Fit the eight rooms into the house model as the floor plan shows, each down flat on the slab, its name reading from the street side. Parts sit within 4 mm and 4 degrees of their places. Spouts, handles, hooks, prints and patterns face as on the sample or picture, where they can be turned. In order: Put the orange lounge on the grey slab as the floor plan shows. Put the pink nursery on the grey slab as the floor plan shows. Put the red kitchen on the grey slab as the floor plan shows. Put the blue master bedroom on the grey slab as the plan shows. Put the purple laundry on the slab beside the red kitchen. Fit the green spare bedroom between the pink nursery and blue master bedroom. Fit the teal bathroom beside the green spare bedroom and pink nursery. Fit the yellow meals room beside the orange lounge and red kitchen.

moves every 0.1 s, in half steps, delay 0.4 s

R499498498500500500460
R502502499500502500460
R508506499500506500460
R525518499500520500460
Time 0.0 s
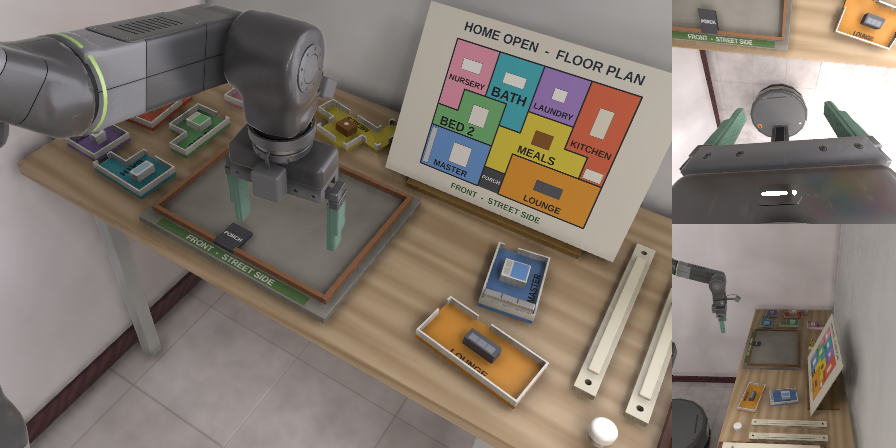C546 R486638385500600500592500460110e434539319

R547532500500538500460
R570550500500554500476
R587564500500566500500
R596570501500574500500
R598572500499578498500
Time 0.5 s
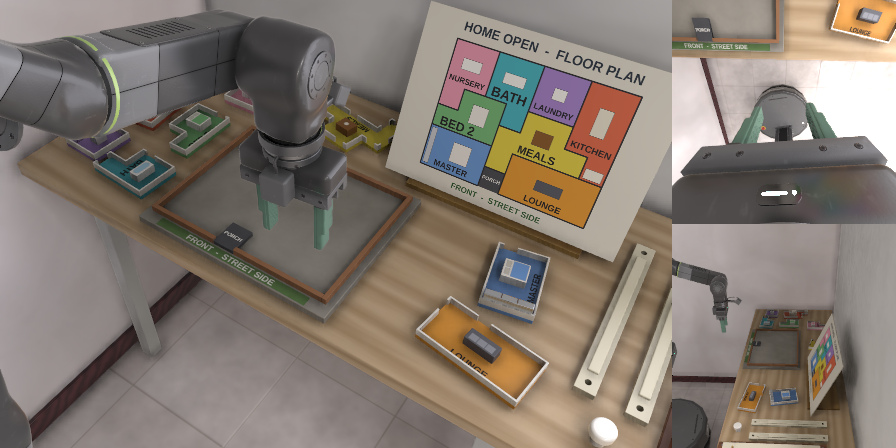C546 R490640385500600500587500451049e436540320

R598570500499578498500
R598570500501578497500
R600570500501576497500
R598570500499576498500
R598570500499578498500
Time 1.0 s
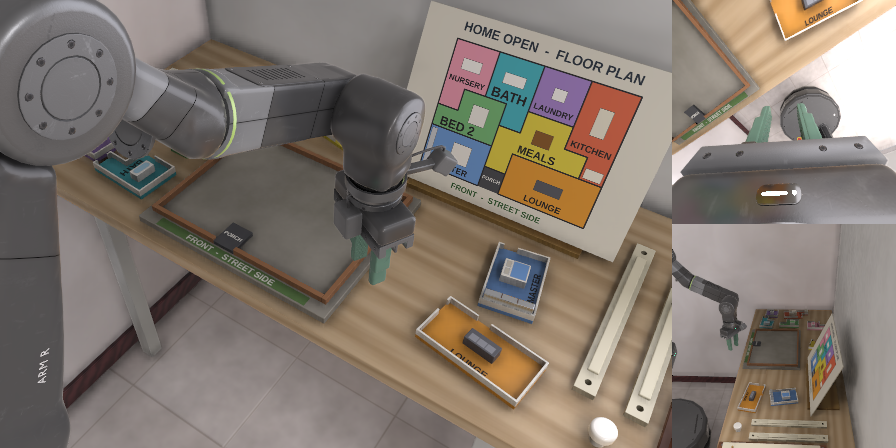C546 R514658385500600499540500408035e452549334

R598572500501578497500
R592568500501572497500
R581562500502564499500
R558556502502548499500
R534554500499530498500
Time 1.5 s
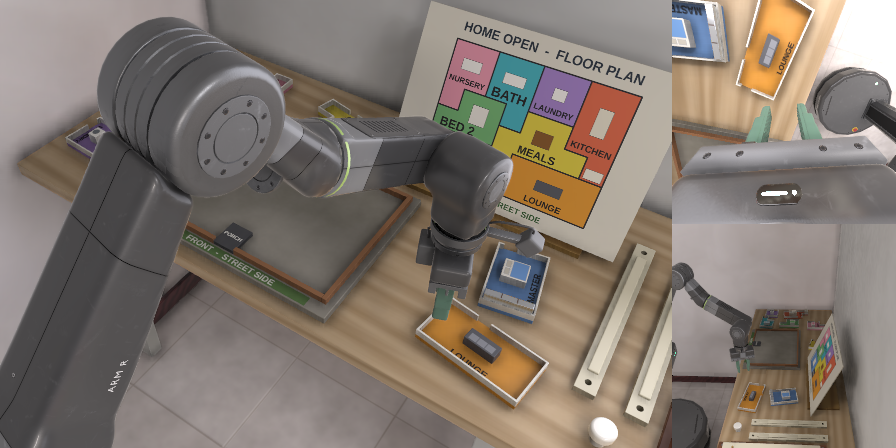C546 R541677386500600499470499405035e474565345

R515540501499514498500
R504524501
R499510498
hold
hold
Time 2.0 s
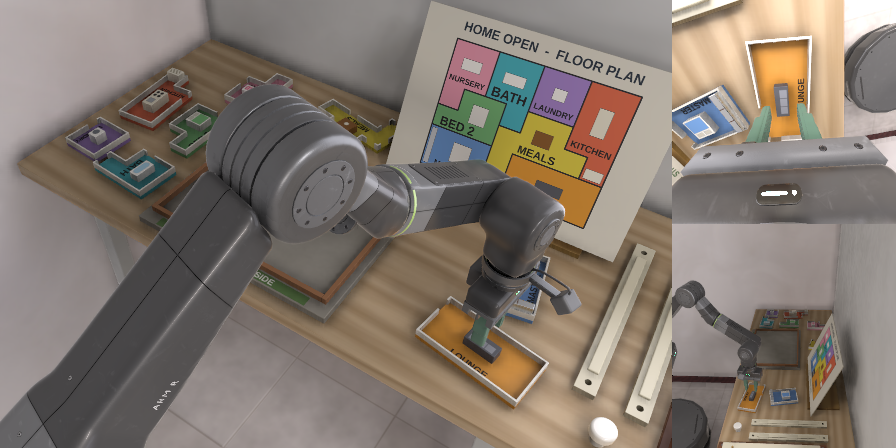C546 R557694386499600499432499427035e489582350

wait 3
R496496499
hold
R496496499
hold
hold
R498508501
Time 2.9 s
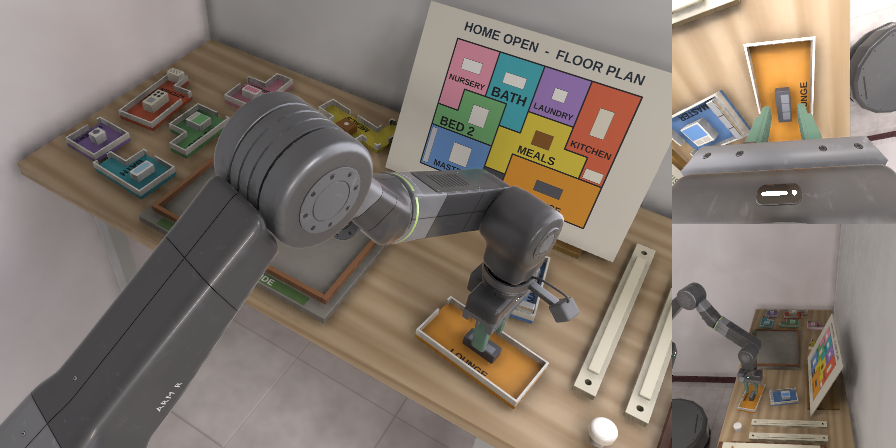C546 R558696386500600500431500427035e490584351

R499518503
R499528503
R498532501
R497528499
R497518499500500500483
R497510499
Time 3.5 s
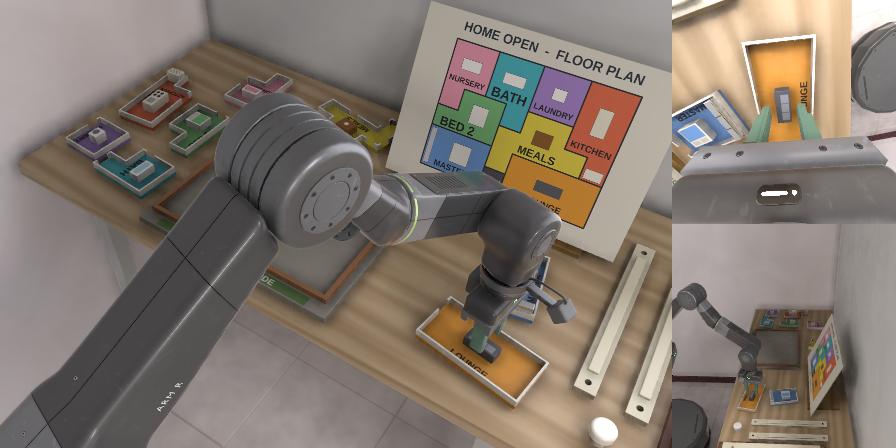C546 R558698387500600500431500427035e491585352

hold
hold
R497498499
hold
hold
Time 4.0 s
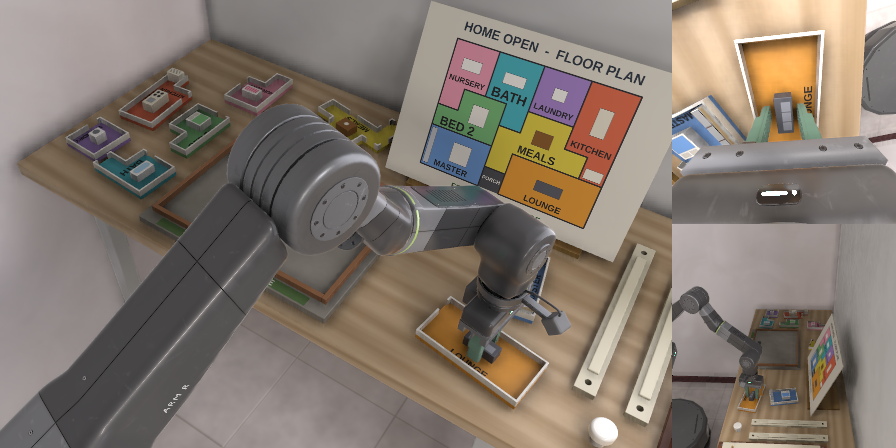C546 R558704387500600500431499427035e493589353

R497498499500500500495
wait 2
R499494498500500500504
R497486499
R498466501
R492448503
R480436509
R465436519500498500500
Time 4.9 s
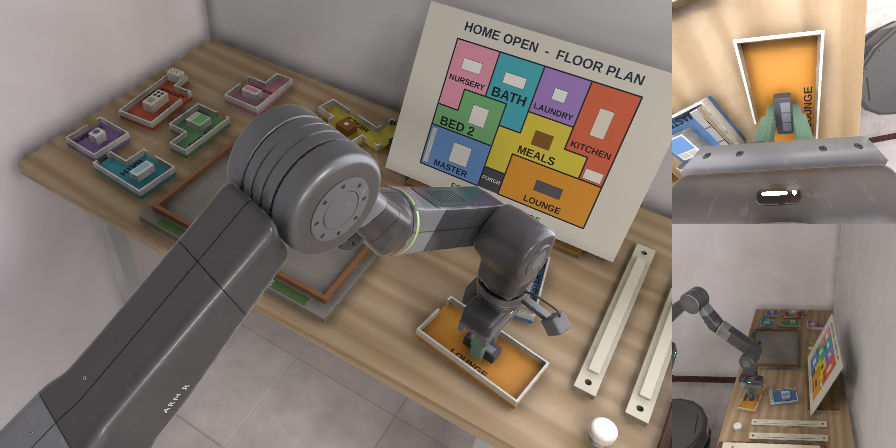C546 R558704387500600499431499427022e493589353

R443450536500496500500
R422470548500494500500
R408486557500494500500
R404492559500494500500
R402498559500494500500
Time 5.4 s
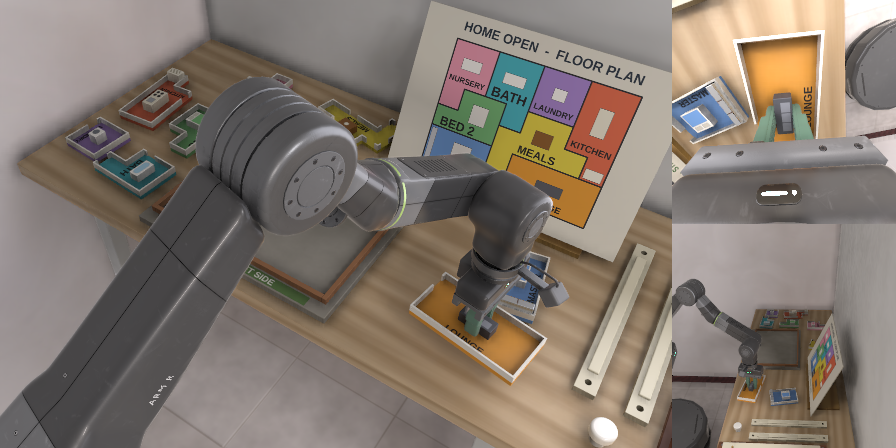C546 R551690391500600500432500426022e485579352

R402498559500492500500
R402498559500492500500
R404496559500494500500
R402498559501494502500
R402498559501494502500
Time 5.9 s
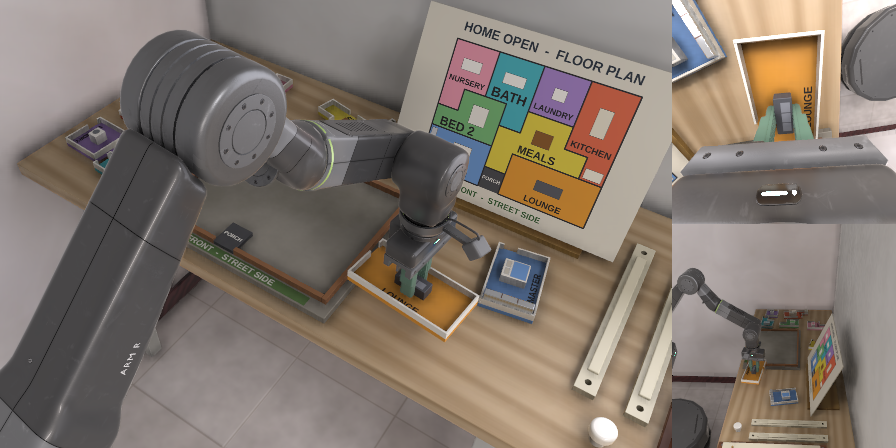C546 R529688405500600499436499423022e473574357

R404498559500494500500
R408498557500494500500
R418504549500494500500
R433512539503494501500
R456524527
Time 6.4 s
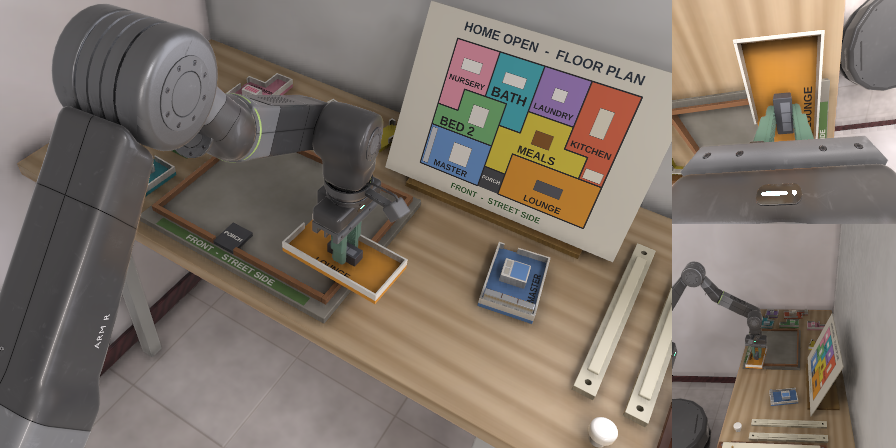C546 R503688421500600499441499419022e458572365

R477530513
R491526503500500500500
R497516499
hold
hold
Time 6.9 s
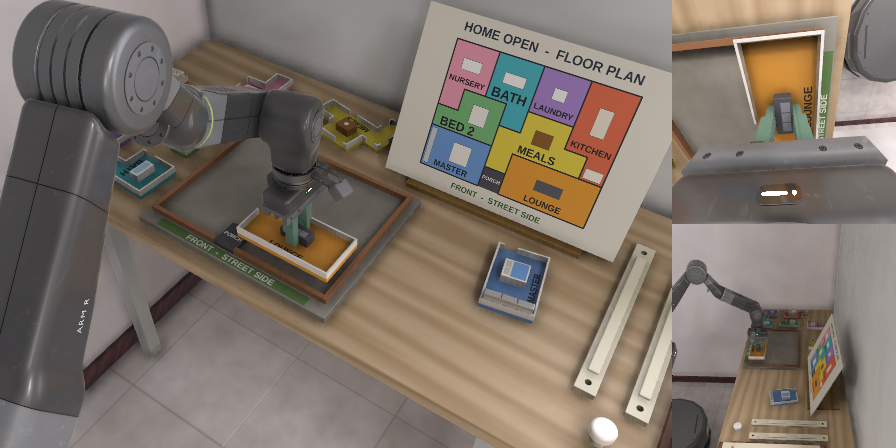C546 R486692432500600500445500417022e448573371

R499498498
hold
hold
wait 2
R501498497
hold
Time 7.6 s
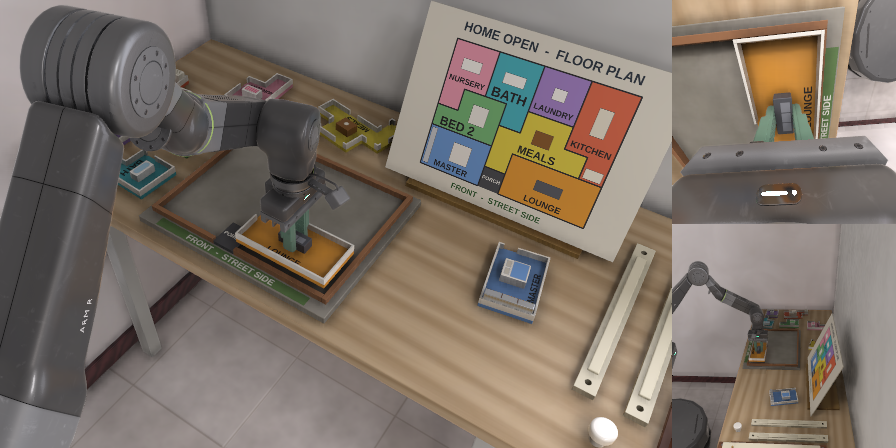C546 R485696432500600500445500417022e448576373

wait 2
R499502498
R497506499
R497508499
R499506496
R501508496
R500510494
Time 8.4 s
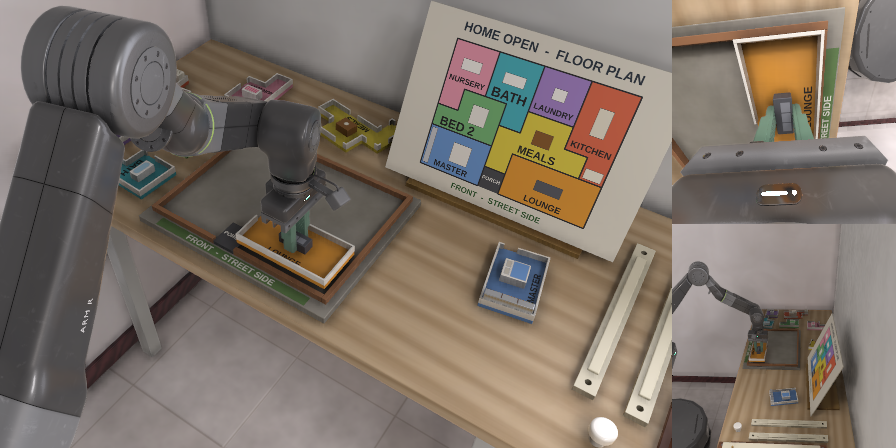C546 R485696432500600500445500417022e448576373

R500512494
R499510496
R499508498
R499506498
hold
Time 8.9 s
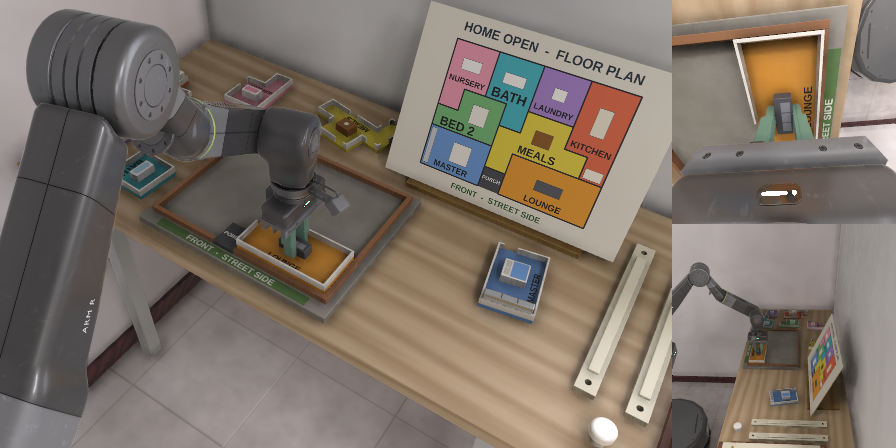C546 R485699431500600500445500417022e449577374

hold
R499502498500500500513
hold
hold
hold
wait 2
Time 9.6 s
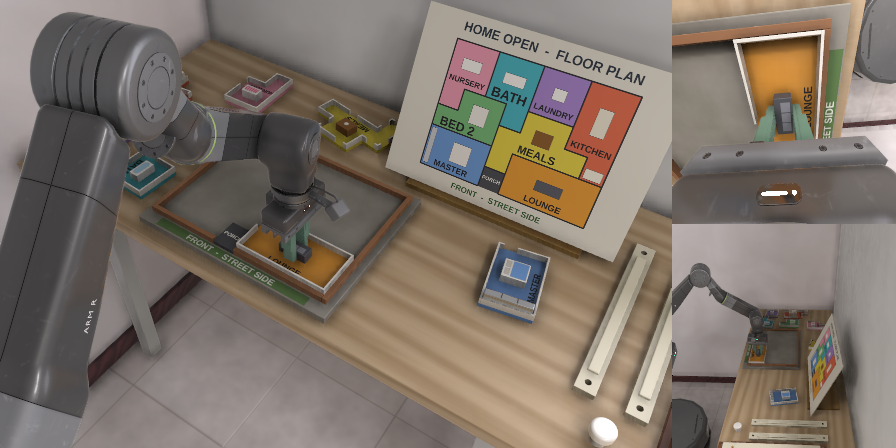C546 R485701431500600500445500417022e449578375

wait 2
R499494498
R499486498
R499470498
R498454501
R493438511
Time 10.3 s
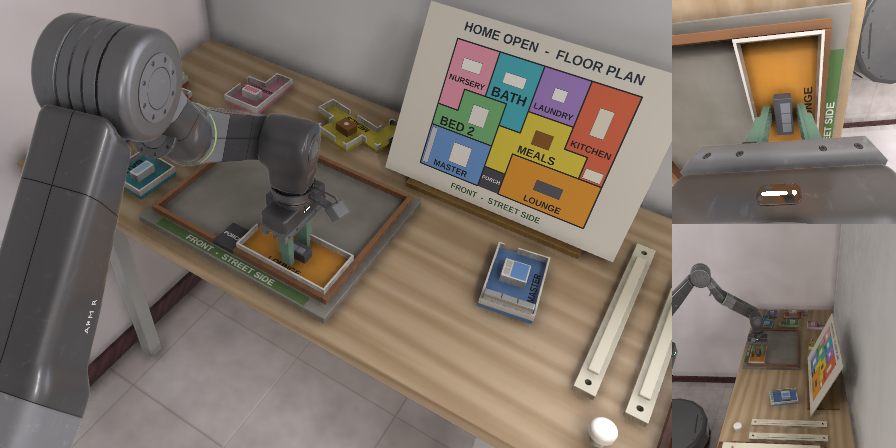C546 R485701431500600500445500417035e449578375

R487430524
R476438545
R469450560
R468470565
R470484558
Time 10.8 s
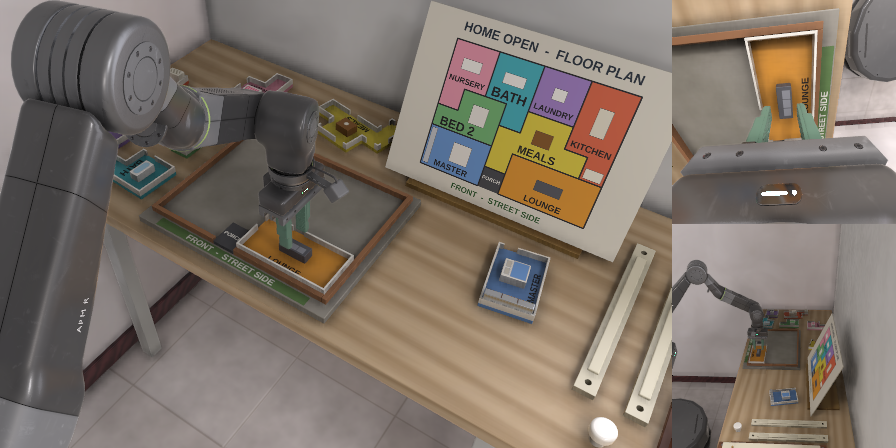C546 R484690433500600500445500417035e447574371

R480496537
R490498519
R498498505
hold
hold
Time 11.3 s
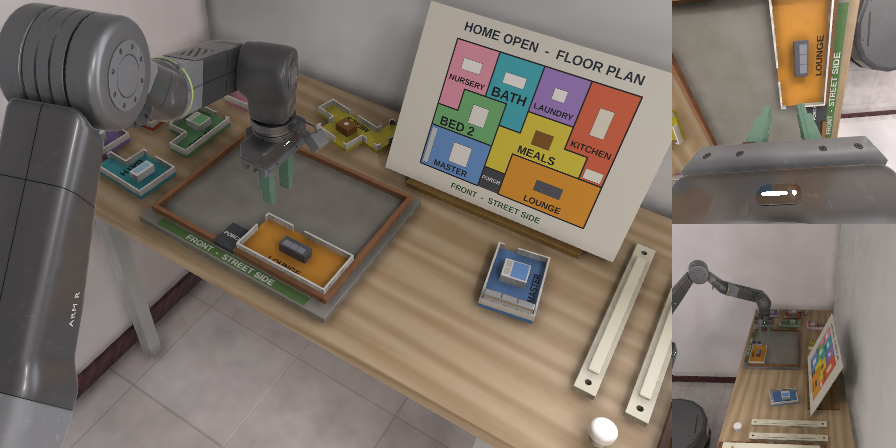C546 R476681449500600499445499417035e442577376

hold
B502501500
B509505500
B519511500
B529517500
B537523500
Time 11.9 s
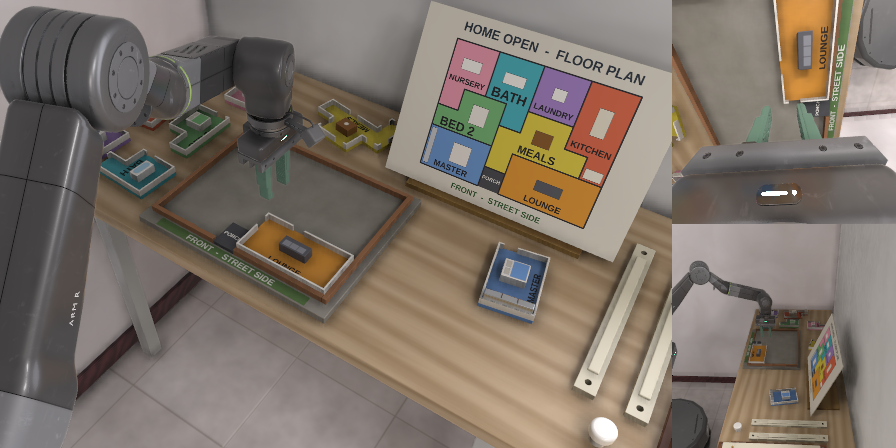C546 R476681450500600500445500417035e441577376

B544527500
B550530501
B555532501
B558534500
B559535500
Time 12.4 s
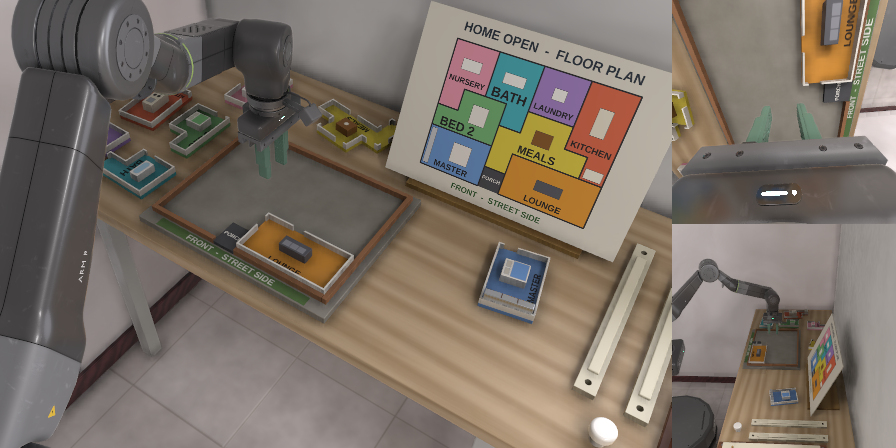C546 R474681465500600500445500417035e440578389

B557535501
B554533501
B550530500
B545526500
B537522500
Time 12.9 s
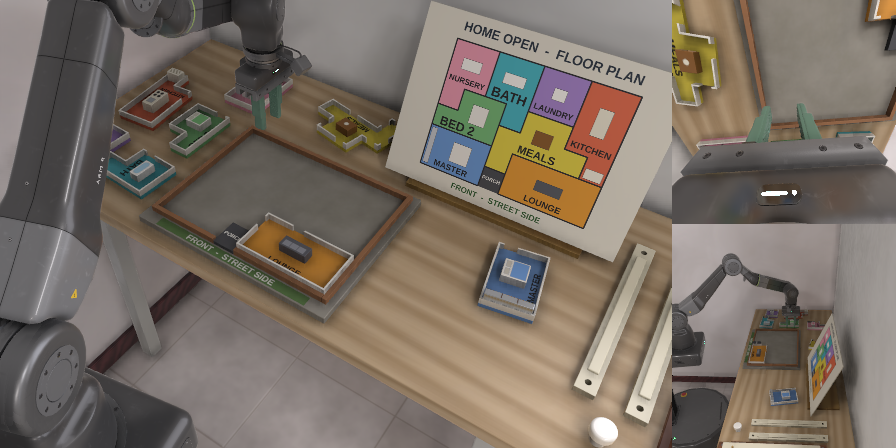C546 R469681500500600499445499417035e435578423

R501498496 B529517500
B519512500
B509506500
hold
hold
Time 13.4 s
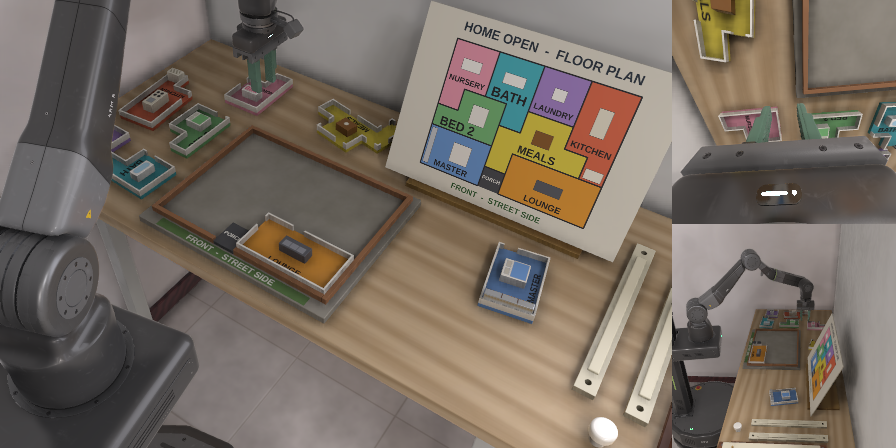C546 R465681527500600499445499417035e431577452

hold
hold
hold
hold
R497502503
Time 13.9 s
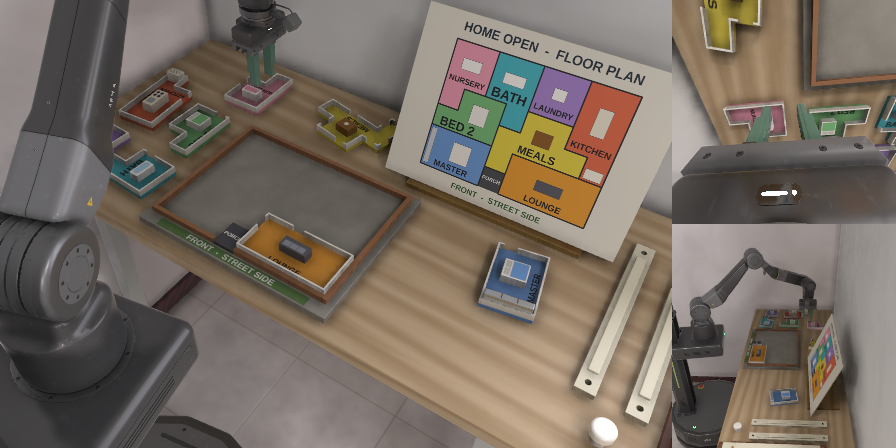C546 R464681531500600500445500417035e430577457

R492506514
R483516536
R474526556
R467538567
R467542567
R476546551502498499500
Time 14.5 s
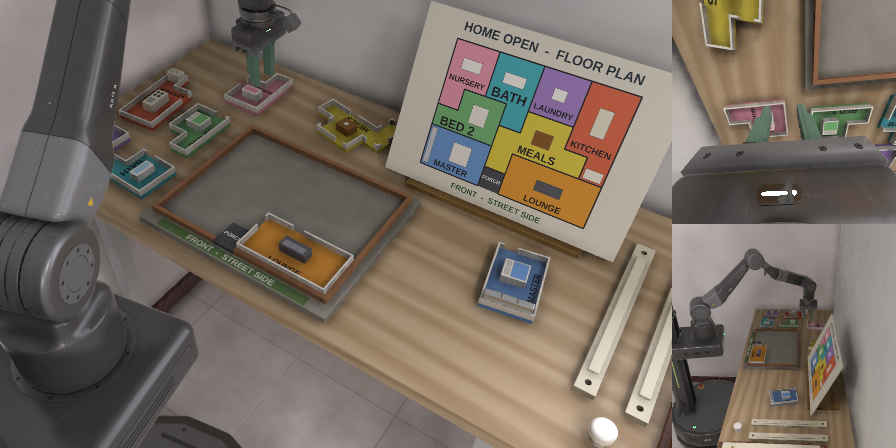C546 R464682532500600499445499417035e430579459

R486544531
R495532510
R498518501
R501508497
hold
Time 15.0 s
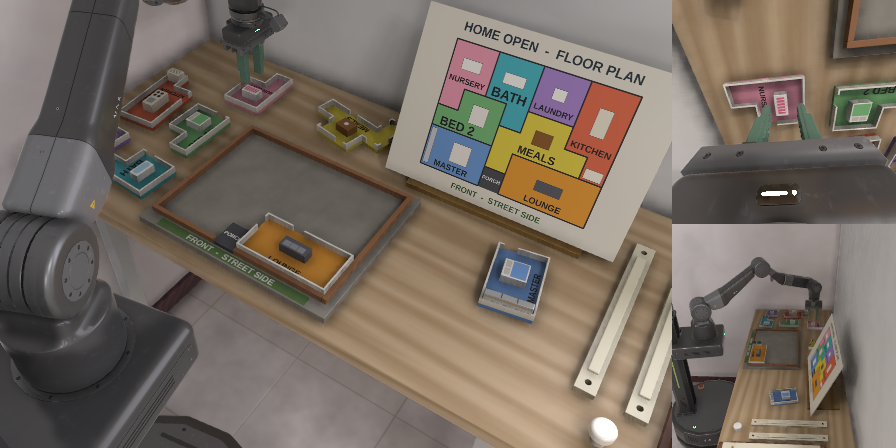C546 R456692549500600499445499416035e426595470

hold
hold
hold
hold
hold
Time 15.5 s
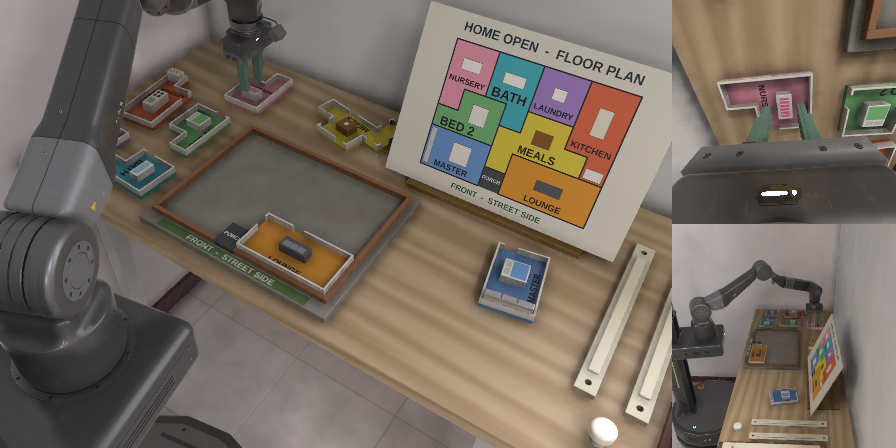C546 R456697550500600500446500416035e426598472

hold
R501506496
R499516496
R499524498
R499526498
R501522497
R501516497500500500483
R499508498
R499504498
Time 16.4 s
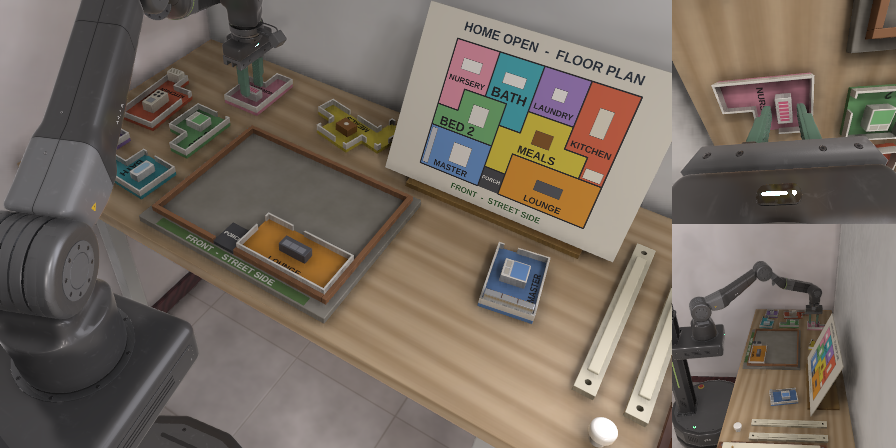C546 R456701550500600500446500416035e426600472

hold
hold
hold
R501498497500500500494
hold
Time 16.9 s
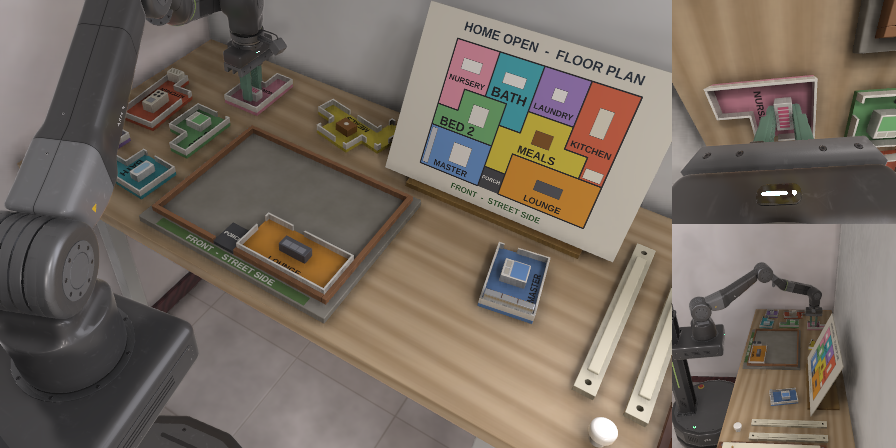C546 R456704550500600500446500416022e426602473

hold
R499494498
R499486498
R499466498
R501450496500496500500
R501438491500486500500
R503438484500474500500
R505450473501456502500
R506470464501440502500
